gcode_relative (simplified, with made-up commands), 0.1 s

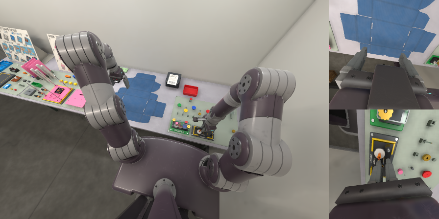R 315 -176 50, -1 0 -100, 94 34 -1, 14. L 417 417 212, 0 0 -100, 0 -100 0, 94. Base. Camera 7 17 753, 48 12 -87, 24 -97 0

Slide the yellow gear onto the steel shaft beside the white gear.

T1 G91 G1 X0.0 Y0.3 Z0.3
